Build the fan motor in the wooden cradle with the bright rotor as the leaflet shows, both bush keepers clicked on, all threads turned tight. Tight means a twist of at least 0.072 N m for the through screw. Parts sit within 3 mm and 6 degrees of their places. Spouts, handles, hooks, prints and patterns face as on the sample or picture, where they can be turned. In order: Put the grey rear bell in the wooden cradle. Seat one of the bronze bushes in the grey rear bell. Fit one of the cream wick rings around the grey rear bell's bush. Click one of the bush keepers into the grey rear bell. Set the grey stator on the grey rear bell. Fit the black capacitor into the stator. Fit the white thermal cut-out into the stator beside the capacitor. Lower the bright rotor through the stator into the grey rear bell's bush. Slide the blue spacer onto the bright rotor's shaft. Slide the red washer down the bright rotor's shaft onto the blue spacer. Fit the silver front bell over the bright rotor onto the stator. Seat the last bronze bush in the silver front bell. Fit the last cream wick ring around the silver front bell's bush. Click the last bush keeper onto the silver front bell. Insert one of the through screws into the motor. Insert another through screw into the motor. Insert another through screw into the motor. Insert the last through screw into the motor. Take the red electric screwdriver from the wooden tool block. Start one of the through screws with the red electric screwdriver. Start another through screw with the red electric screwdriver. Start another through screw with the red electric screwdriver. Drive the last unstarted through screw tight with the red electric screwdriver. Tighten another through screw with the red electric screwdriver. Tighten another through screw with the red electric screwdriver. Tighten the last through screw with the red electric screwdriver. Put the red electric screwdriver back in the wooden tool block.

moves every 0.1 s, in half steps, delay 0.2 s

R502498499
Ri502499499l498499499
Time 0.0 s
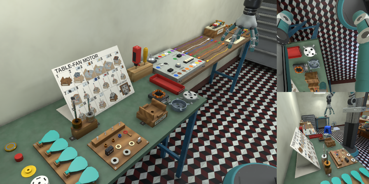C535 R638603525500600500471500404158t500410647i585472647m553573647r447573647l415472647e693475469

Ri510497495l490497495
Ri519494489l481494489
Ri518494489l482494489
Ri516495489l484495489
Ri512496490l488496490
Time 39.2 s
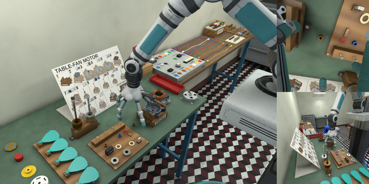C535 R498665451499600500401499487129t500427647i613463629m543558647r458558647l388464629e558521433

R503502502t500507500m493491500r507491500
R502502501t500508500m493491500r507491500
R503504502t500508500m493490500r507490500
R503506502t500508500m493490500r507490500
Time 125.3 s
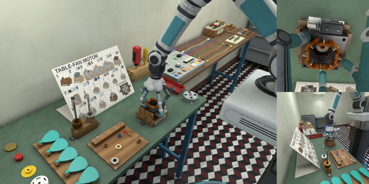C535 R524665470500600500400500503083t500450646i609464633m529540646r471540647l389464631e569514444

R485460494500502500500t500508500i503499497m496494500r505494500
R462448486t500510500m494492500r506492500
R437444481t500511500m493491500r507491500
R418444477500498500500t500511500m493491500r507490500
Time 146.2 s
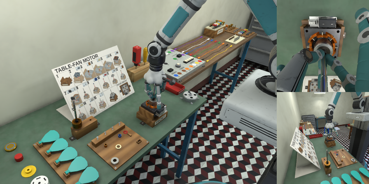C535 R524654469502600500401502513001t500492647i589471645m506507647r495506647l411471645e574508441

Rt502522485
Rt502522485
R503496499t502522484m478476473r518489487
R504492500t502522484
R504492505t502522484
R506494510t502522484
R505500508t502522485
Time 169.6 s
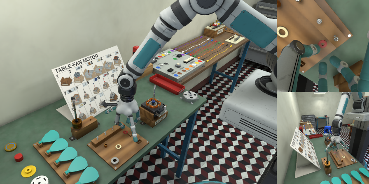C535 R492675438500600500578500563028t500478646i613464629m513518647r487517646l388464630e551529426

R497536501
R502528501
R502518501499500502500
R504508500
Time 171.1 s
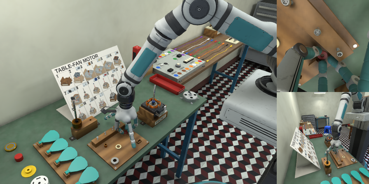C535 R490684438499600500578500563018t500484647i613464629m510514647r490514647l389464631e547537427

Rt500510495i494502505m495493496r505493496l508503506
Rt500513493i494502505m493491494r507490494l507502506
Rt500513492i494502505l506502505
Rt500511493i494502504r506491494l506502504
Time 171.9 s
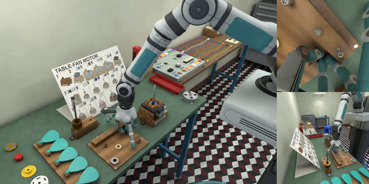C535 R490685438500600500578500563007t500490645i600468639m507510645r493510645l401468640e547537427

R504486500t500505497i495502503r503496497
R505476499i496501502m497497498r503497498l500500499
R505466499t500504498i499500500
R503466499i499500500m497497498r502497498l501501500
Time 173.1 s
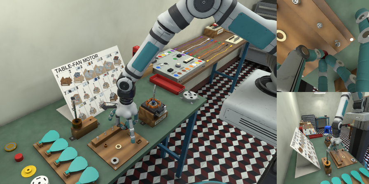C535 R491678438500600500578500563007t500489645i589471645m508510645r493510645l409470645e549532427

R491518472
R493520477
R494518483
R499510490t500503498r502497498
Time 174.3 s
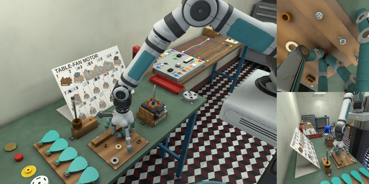C535 R487683430500600500578500563007t500489644i589471645m508510645r493510645l411471645e546537422

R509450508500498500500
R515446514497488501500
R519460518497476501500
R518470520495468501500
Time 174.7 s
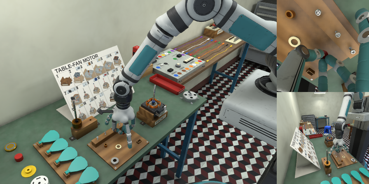C535 R488677431500600500577500564007t500489644i589471645m508510645r493510645l411471645e548533422

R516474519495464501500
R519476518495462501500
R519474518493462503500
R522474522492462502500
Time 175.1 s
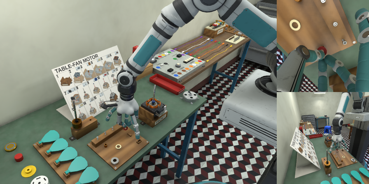C535 R492671435499600496559504581002t500493642i589471645m507508644r493508644l411471645e552527425

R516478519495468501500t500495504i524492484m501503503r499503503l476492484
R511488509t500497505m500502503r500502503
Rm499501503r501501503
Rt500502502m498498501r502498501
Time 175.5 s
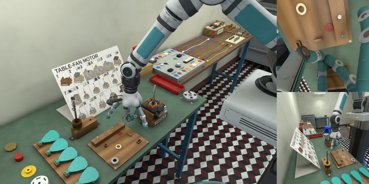C535 R495666439499600491537508592004t500492644i600468640m507508645r493508645l400468639e556523429

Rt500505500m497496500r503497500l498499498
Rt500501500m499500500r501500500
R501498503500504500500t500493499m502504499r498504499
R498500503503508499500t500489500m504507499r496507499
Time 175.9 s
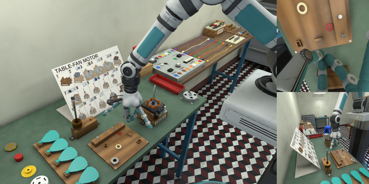C535 R495666439499600492537508592002t500493647i613463629m507508647r493508647l387463629e556523429

R495514504509522496500t500487500m506509500r495509500
R492528505513536494500t500488500m507510500r493510500
R490540506516542493500t500488500m507510500r493510500
R489544507516542493500t500488500m507510500r493510500
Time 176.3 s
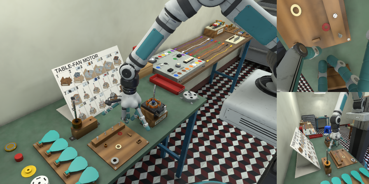C535 R494668439501600496548503588020t500482647i613463629m511514646r489514646l387463629e555524429

R490538506514534497500t500488500m507510500r493510500
R492526505511524497500m505508500
R498514503505514499500r496505500
hold
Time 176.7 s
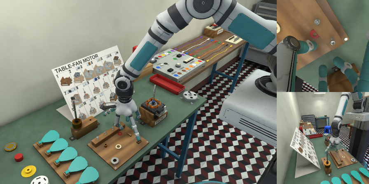C535 R491677441505600505570493571048t500467646i613463629m519525646r482525646l387463629e549532427

hold
hold
R503512499
R503528499
R503526499
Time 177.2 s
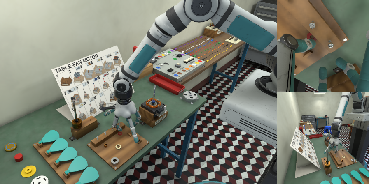C535 R491679441506600506573491568055t500464646i613463629m521529646r479529646l387463629e548535426

R504514498
R505504491
R509504485
R510502483t500497501
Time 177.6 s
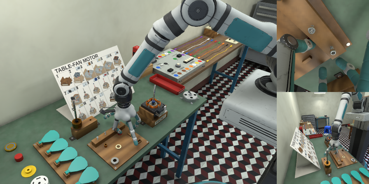C535 R491683441506600506573491568055t500465646i613463629m521529646r479529646l387463629e546538426

R511502481
R511502481t500496502
R510500483t500495502
R507490488
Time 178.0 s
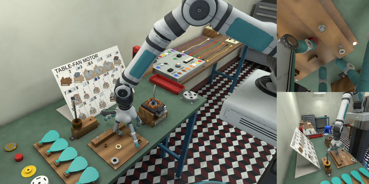C535 R492683438505600506573492568054t500467645i613463629m521529646r479529646l387463629e546537425

R506482494t500495502
R503484499t500499500
Rt500502499
hold
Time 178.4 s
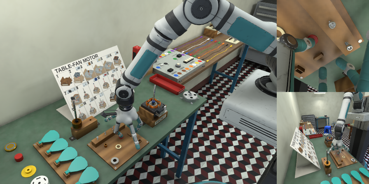C535 R493682435506600506573492568057t500462647i613463629m521529646r479529646l387463629e547535423

hold
R493482489497514505500t500503500m499498500r502498500
R481468477493526508500t500507500m497495500r504495500
R479464473492528509500t500510500m495492500r506493500
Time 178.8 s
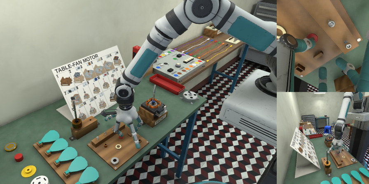C535 R493681435506600506574492567056t500464646i613463629m521529646r479529646l387463629e547535423

R483472478493524508500t500511500m494491500r507491500
R489482487497514505500t500502500m499499500r501499500
Rt500505498i497501502m497496498r503496498l502501502
Rt500502500i500500499m499499500r501499500l501500500
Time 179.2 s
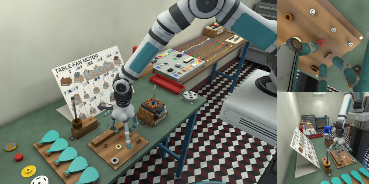C535 R488674430500600500585499552037t500475646i613463629m516521646r485522647l387463629e549531422

Rt500504501i501500499m498497501r502497501l500500499
Rt500502501r501498501l499500499
Rt500501500i501500500m499500500r500499500
R502502501t500506498i498501502m497496498r503496498l501500501
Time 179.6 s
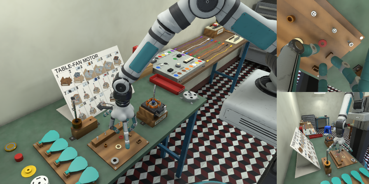C535 R488674430500600501586500552032t500477647i613464629m515520647r486520647l389464630e549531421

R497516501t500501500i499500501m499499500r501499500l500499500
R493532500t500499500l499500500
R494540499t500497501m500500501r500500501
R498540499499500502500
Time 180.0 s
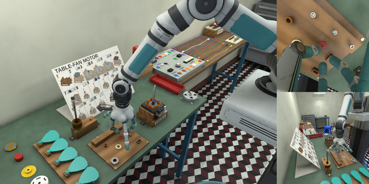C535 R487677430500600500586500552026t500481646i612464630m513518646r487518646l388463629e549532422

R500530500
R503520502
hold
Rm501500500
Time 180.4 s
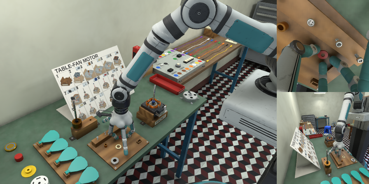C535 R486684430500600500586500552027t500478646i613463629m512518646r487518646l388464630e545539422

R503508499
hold
Rt500501500m500499500r501499500
Rt500504500m498496500r503497500
hold
Rt500504500r502497500
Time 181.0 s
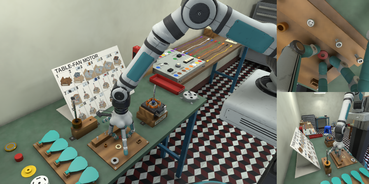C535 R486684430500600500586500552027t500479646i613463629m512518646r488517646l388464630e545539422

Rt500504500m498497500r502497500
Rt500504501m498497501r502497501
Rt500503499m499498499r501498499l499499499
Rt500511494i496501504m494491495r506492495l502500501
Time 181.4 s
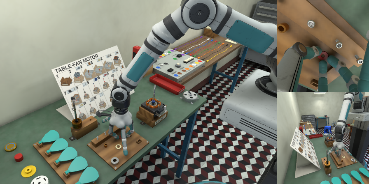C535 R486684430499600500586501552017t500484646i613463629m510514646r490514646l388464630e545539422

Rt500518488i494502505m490486490r510486490l505501504
Rt500517489i494502505m490487491r510487491l507502506
Rt500516490i494502505m491487491r509487491l506502505
Ri494502505l506502505
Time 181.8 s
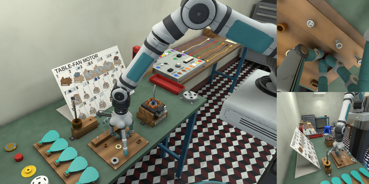C535 R486685430499600500586500552008t500489644i609465633m507510644r493510644l391465633e545539422

Ri494502505m491488491l506502505
Rt500515491i494502504m491489492r508488492l506502504
R504500500
R504496500t500514491i497501502m492489492r508489492
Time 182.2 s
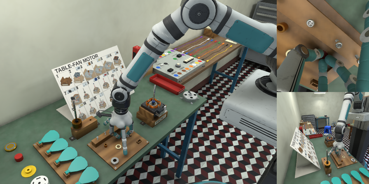C535 R486685430499600500586500552008t500489644i602467638m507510645r493510644l398467638e545539422

R504486500t500513492i495502503m492490493r507490493l504501502
R506472501t500511493i494502503m493492494r506491494l505502503
R511456509498496499500t500510494i496501502m494493495r505492495l505502503
R518450517497490501500t500509494i497501502r505493495l505502502
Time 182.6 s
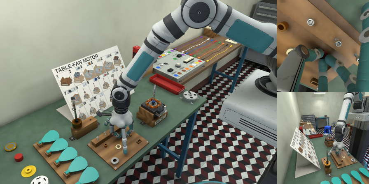C535 R486683430500600500586500552007t500489645i597468642m508509645r493510645l403468641e546538422

R518460520496480502500t500508495i496501502m495494496r504494496
R518474517496468502500i497501502l503501501
R517480515495464501500t500507496i498501501m496495496l502501501
R516478516495462501500i499500500r504495496
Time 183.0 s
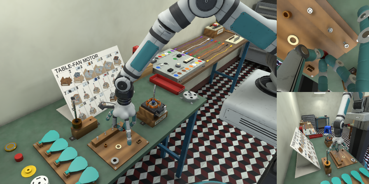C535 R489675433499600498579502561007t500489644i592470644m507509645r493510645l409471644e550531424

R518476517495462501500t500506497r504495497
R519474518493464503500i499500500m496496497
R520474521493464503500
R522474522495464501500i499501500r503496497
